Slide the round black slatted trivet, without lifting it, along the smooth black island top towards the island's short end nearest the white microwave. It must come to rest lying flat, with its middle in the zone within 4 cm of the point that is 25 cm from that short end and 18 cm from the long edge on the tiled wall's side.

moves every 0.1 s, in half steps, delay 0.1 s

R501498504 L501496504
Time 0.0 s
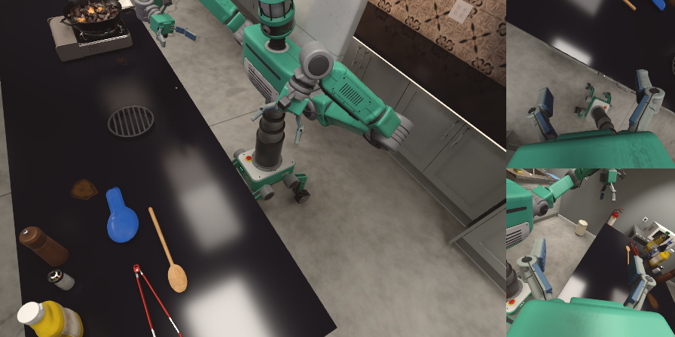C553 R441643504570518431434480428116e431629622 L522644399464591477410474535116e608647408

B501503502
B502510506
B505521513
B507533519
B509543525
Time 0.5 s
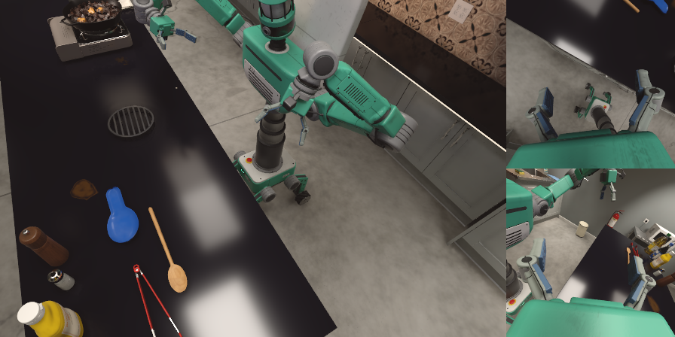C553 R442643498572518432435480426116e431629616 L526643395466590475409474532116e612647405

R512496483 L512506483 B510552530
B512559535
B513563538
B514566541
B514568542
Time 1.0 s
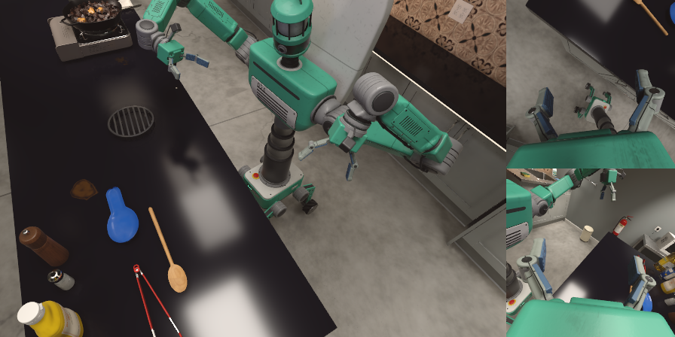C553 R461643457579519442445480419116e434628576 L556645364468591472406473521116e637648388

B513569542
B513567541
B513564539
B512558536
B510551531
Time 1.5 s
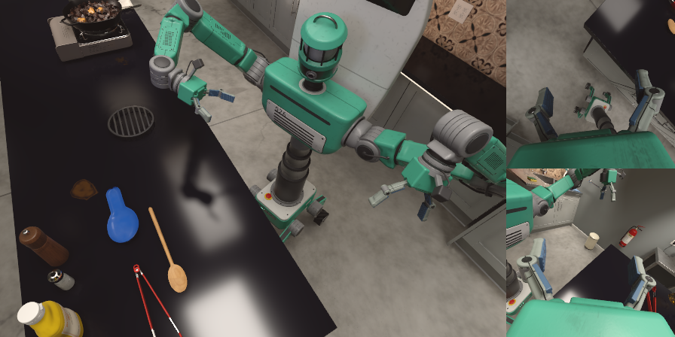C553 R487643413587519454457480412116e443629528 L595645336472591468404473507116e672647371

B509542526
B507533520
B505522514
B502511507
hold
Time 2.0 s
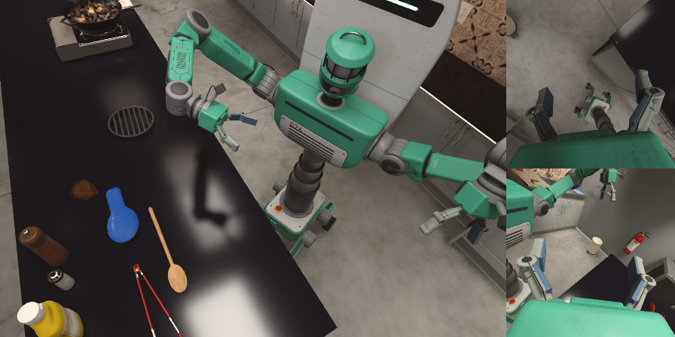C553 R504643392590519461464480409116e452629501 L618645323475591466404473500116e694646364

hold
hold
hold
hold
hold
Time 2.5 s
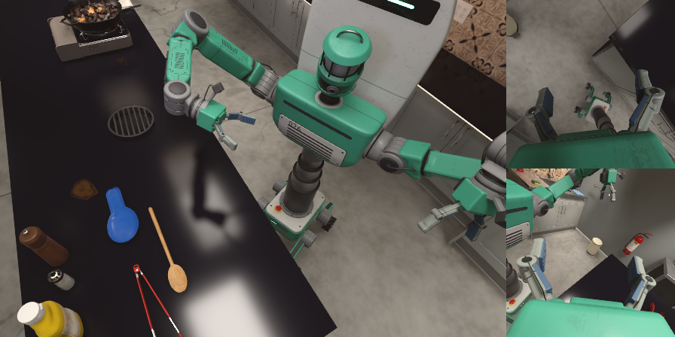C553 R503643393590518460464480409116e452629500 L617644325475591465403474500116e694646364

hold
hold
hold
L499496504
R499498504 E488504
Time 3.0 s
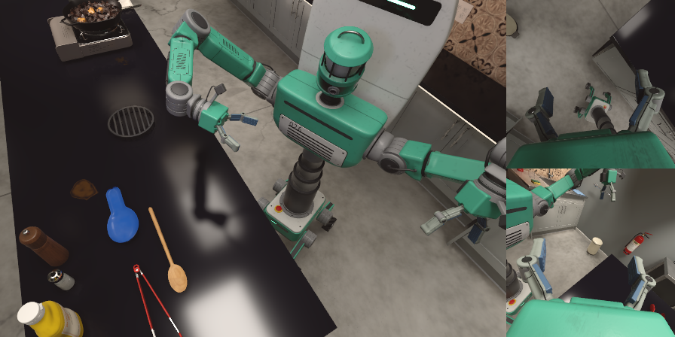C553 R504643393590519460464480409116e453629499 L617644324475591466404474500116e694647364

E462513
E428524
E399534
E384539
E388538
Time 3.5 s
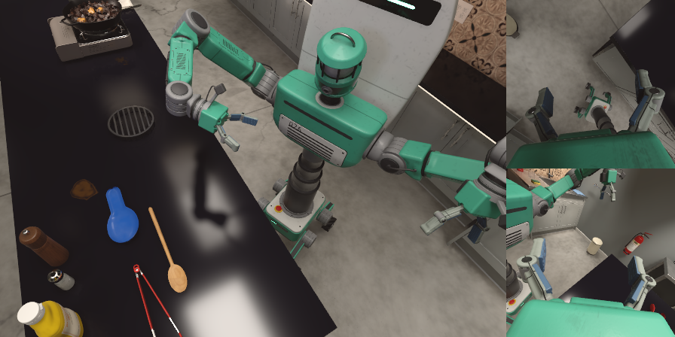C553 R504643393590518460464480409116e452629500 L617644324475591466404474500116e694647364

E411530
E446518
hold
hold
hold
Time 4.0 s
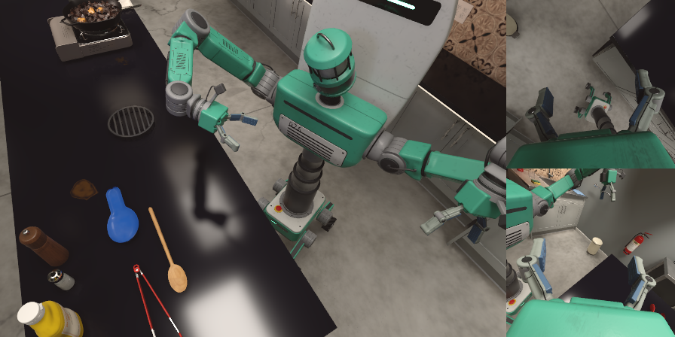C553 R504643393590518460464480409116e452629500 L617644324475591466404474500116e694647364

hold
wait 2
R492492495497506498460
R481484485494514494460
R469478478492522490460
R461474472490526489500
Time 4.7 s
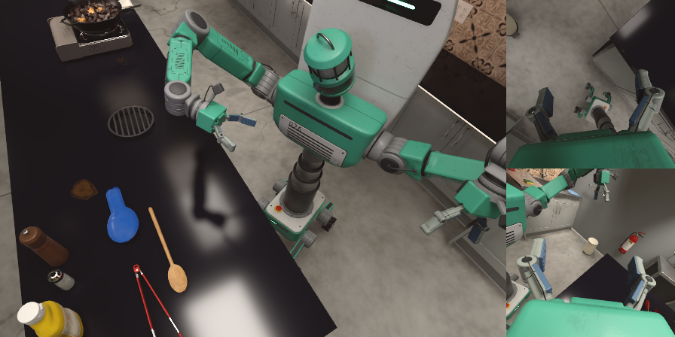C553 R501641390588515454458479412116e452629500 L618644324475591466404474500116e694647364

R449472468489532488500
R442470468488534485460
R436470471490536486460
R429470474493538486460
R427472477493538486460
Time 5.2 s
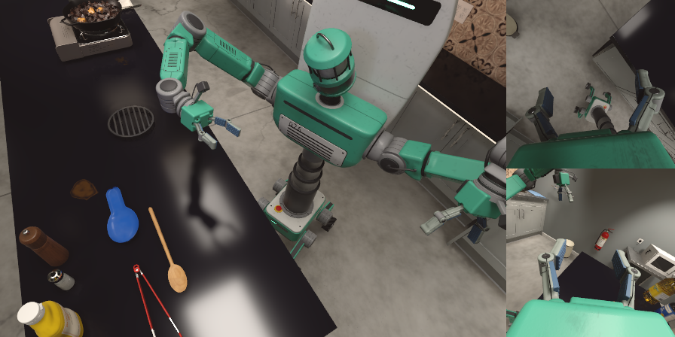C553 R487635382572501431433478429067e449633504 L617644324475591466404474500116e694647364

R424476482493538486460
R419480486495538485466
R414482490497538486500
R413486495500538486500
R411490498500538486500
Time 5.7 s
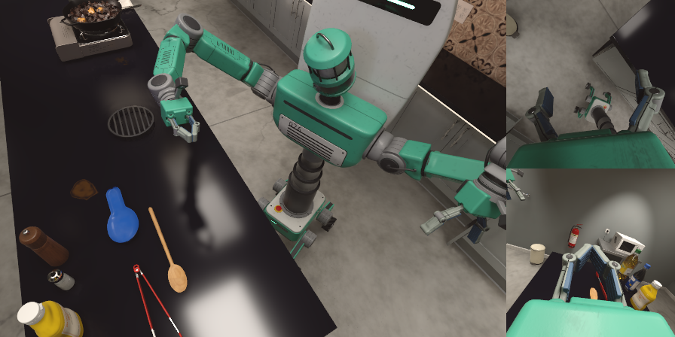C553 R466630376545491411411486457000e445638509 L617644324475591466404474500116e694647364

R410494504501538487500
R406498509502538485500
R408500515504538486500
R407508519507536485500
R407512523507536485500
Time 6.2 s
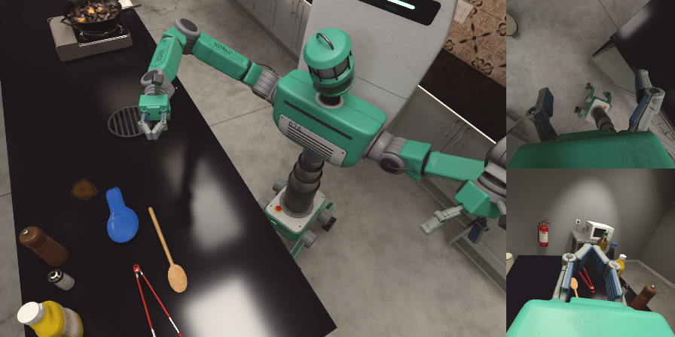C553 R443630377512490401401499488000e442643515 L617644324475591466404474500116e694647364

R406516528508536484500
R410522533510536485500
R411524538511536486500
R415530543512534484500
R417534549514534483500
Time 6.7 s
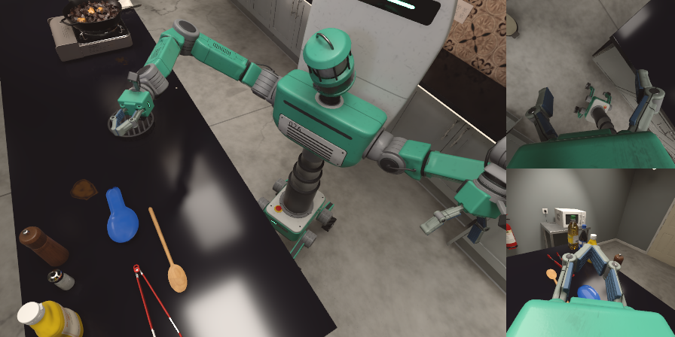C553 R419636385480499402403512520000e440648521 L617644324475591466404474500116e694647364

R423538553515534484500
R426544557517532485500
R431546560518532483500
R435550565519532481500
R441552569519530481500
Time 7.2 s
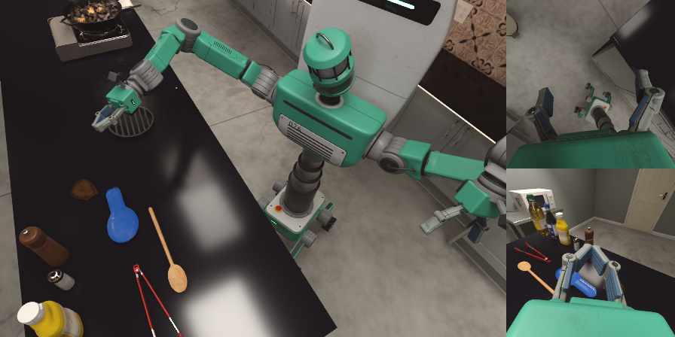C553 R398649400452520414417521551000e441650529 L617644324475591466404474500116e694647364

R447556573521528482500
R452558576522528481500
R458560580523526479500
R466562583523526479500
R471562586525524480500
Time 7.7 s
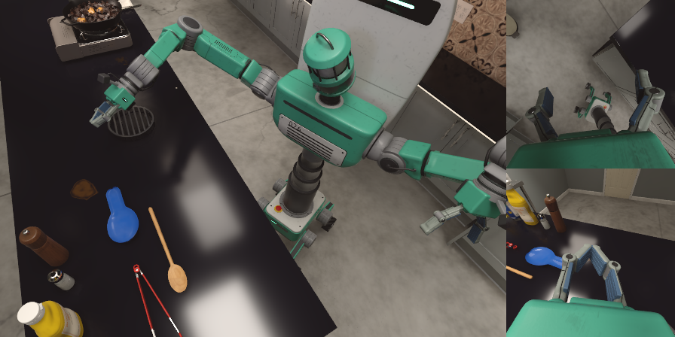C553 R387663418440541431433522571000e442652535 L617644324475591466404474500116e694647364

R477564588526524478500
R481564590526524478500
R490564591527522477500
R496564592527520477500
R502562594527520477500
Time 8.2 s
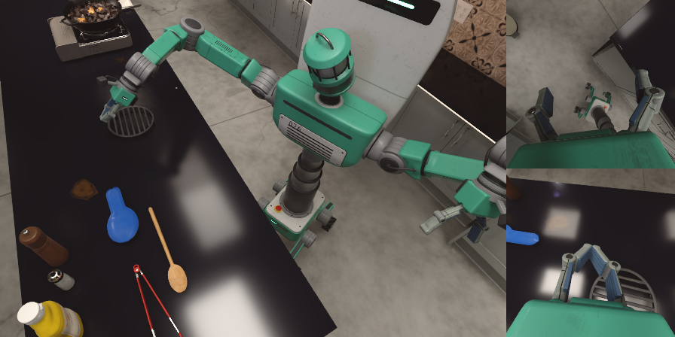C553 R382681440439566456453515587000e443657543 L617644324475591466404474500116e694647364

R506562594527518477500e499534523
R513556591525516476500e498540522
R514552585524516477500e499542523
R515538569519512481500e499534516
R513528551516508486500e499524509 L502498501
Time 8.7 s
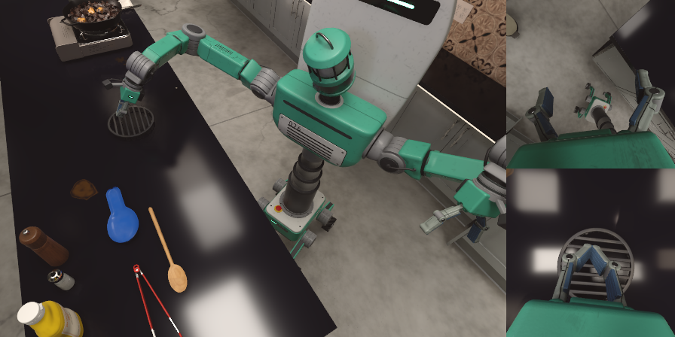C553 R384697465451585481469503595000e443669551 L617644324475591466404474500116e694647364

R509512527
R504502509504502498500
R502496501
hold
hold
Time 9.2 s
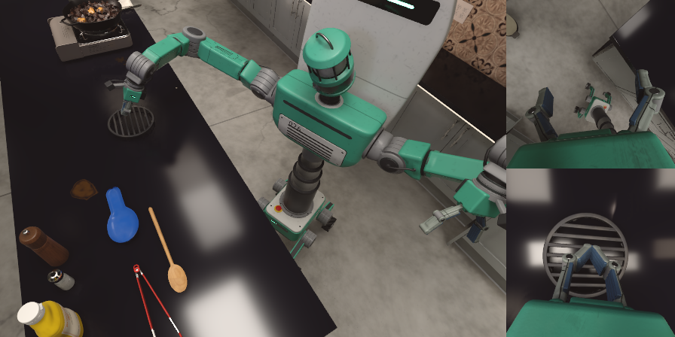C553 R385699468453587486471500596000e443670552 L617644324475591466404474500116e694647364

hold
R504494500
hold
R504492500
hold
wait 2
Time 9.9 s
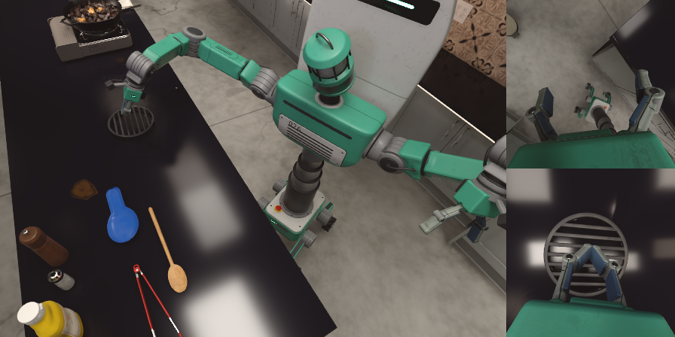C553 R385698468453587486471500596000e443670552 L617644324475591466404474500116e694647364

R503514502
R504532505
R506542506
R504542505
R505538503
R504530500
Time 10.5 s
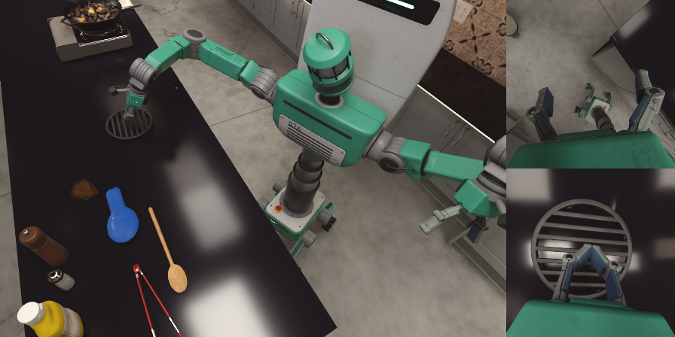C553 R386706469453587486471500596000e443674553 L617644324475591466404474500116e694647364

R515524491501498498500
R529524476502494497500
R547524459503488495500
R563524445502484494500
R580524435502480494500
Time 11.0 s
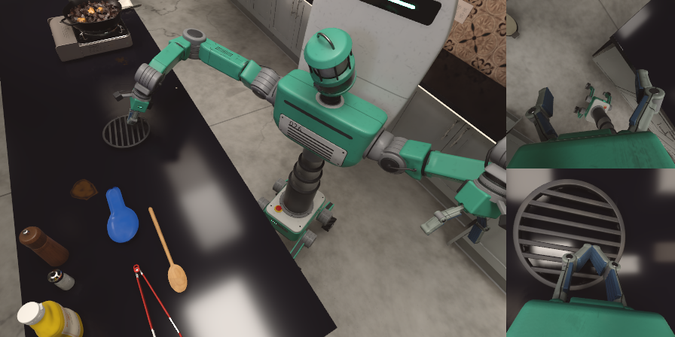C553 R390708463452586483467500594000e442673552 L618645324475591466404474500116e694647364

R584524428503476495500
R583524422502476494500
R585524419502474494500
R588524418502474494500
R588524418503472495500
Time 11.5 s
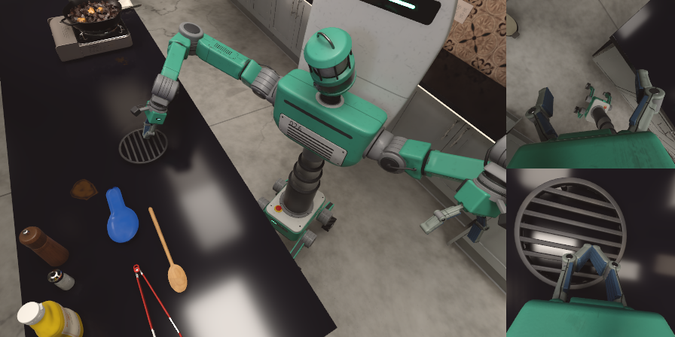C553 R413708443458587475448500585000e440659539 L617644324475591465404474500116e694647364

R588524418502472497500
R586524417500472496500
R586524417500472496500
R584524416500472496500
R584524416502472497500e500476415
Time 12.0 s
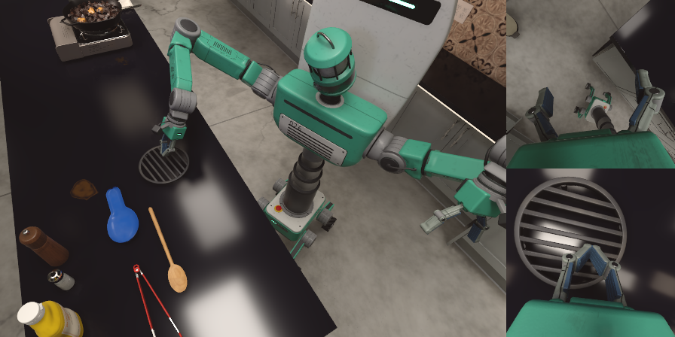C553 R431708425464587467432499573000e440649525 L617644324475591465404474500116e694647364

R583524415502472497500
R582524412502472497500
R580524411499472497500
R579524410499474497500
R579524410499474497500
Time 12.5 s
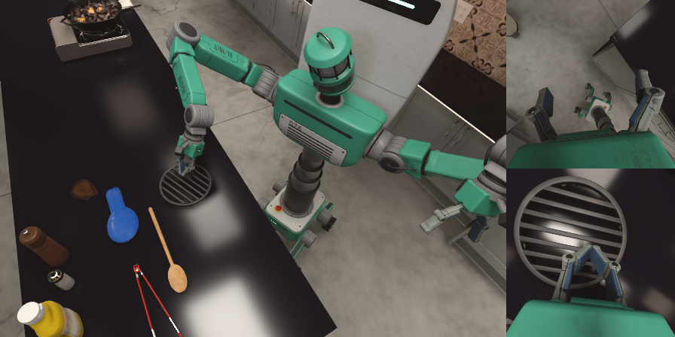C553 R451708403473587460417499555000e443642504 L617644324475590465404474500116e694647364

R578524407501476498500
R575524405501476498500
R573524404499478497500
R569524404498480499500
R568524401498480499500
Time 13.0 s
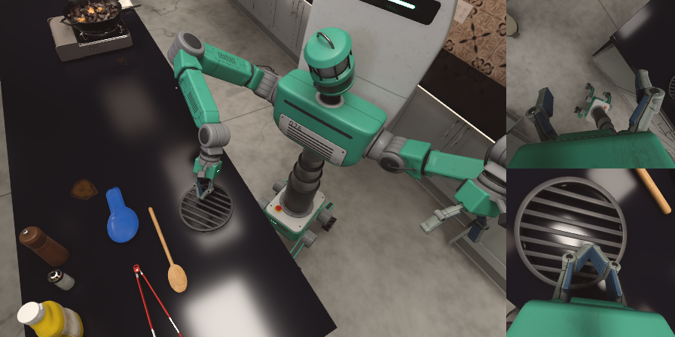C553 R470708380481587455407499537000e450640481 L617644324475590465404474500116e694647364

R566524400498480499500
R563524398498482499500
R559524396498484499500
R556524393498486499500
R553524394497488501500
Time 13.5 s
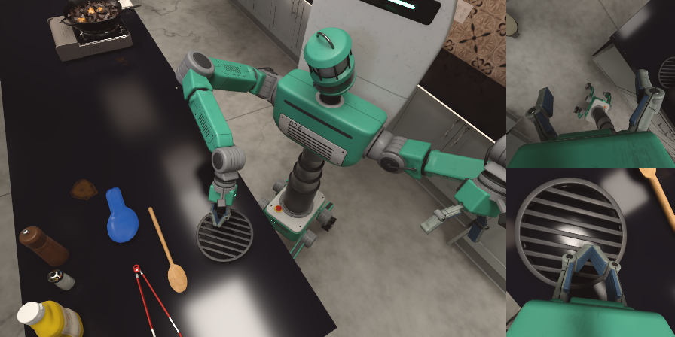C553 R486708353489586451402500522000e463645454 L617644325475590465404474500116e694647364

R550524392496488500500
R547524393496488500500
R542524394496490500500
R536524402493492500500
R528524423
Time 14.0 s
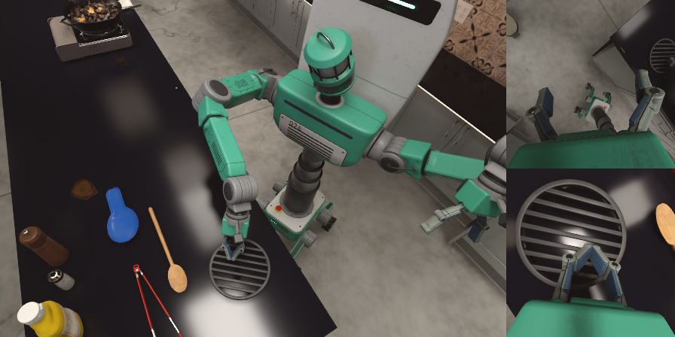C553 R498708327493585447401500513000e479656435 L618644324475590465404474500116e694647364

R520524446496496500500
R512524470
hold
hold
hold
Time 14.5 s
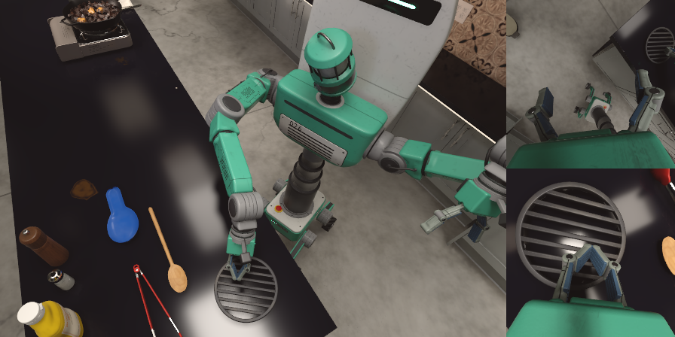C553 R500707318494583445401500511000e484660431 L618644325475590465404474500116e694647364

R497524505503500499500
R490524512503502499500
R478524527504504500500
R467524541507506500500
R468524539506506499500
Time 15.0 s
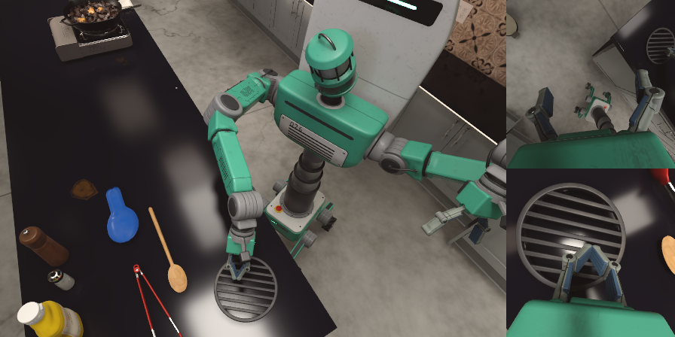C553 R499707320493583444401500512000e482658433 L618645324475591466404473500116e694647364

R472524529
R481524519
R488524511
hold
hold
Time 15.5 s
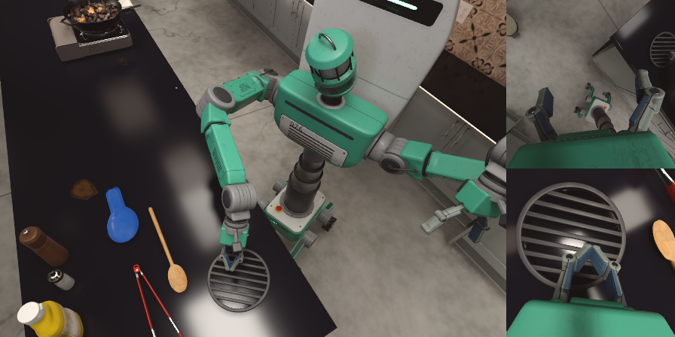C553 R495707325492583445401501515000e476656437 L618644324475591466404473500116e694646364

R490508508
R492488509506502502540
R495454511504500500540
R504418517500500500540
R508402536500500500540
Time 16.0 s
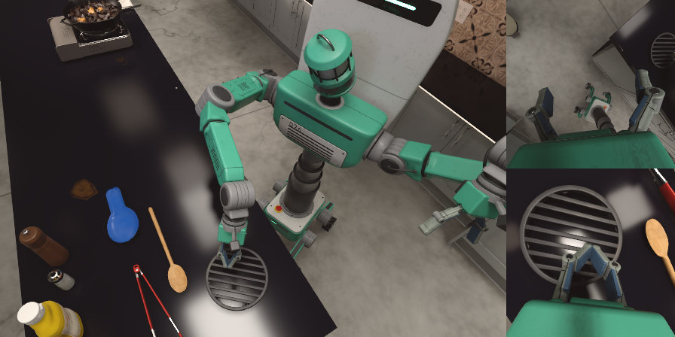C553 R494702326492584447401500515000e477654437 L617644324475591466403474500116e694646364

R512406552500500500540
R510414566500500500540
R511424576500500500540
R511434583500500500540
R512444581501500498540
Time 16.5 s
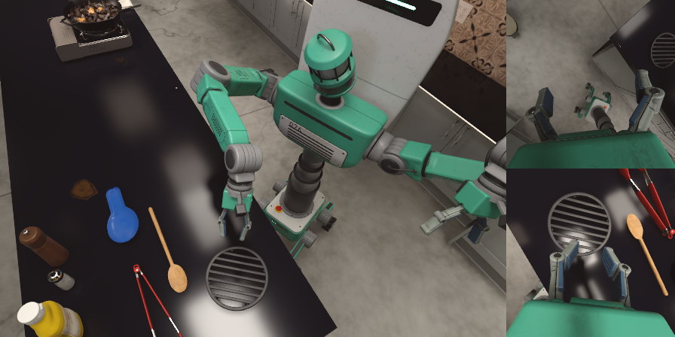C553 R497679343491584446401500515051e471638452 L617644324475591466404474500116e694647364

R509460565501500498540
R507474545503500499540
R504486524
R502494511
R500498504500500500500
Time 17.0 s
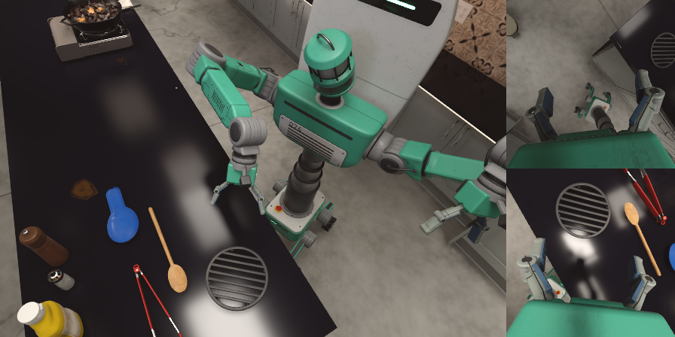C553 R498673352492584447401500515116e469633459 L617644324475591466404474500116e694647364

hold
hold
hold
hold
hold
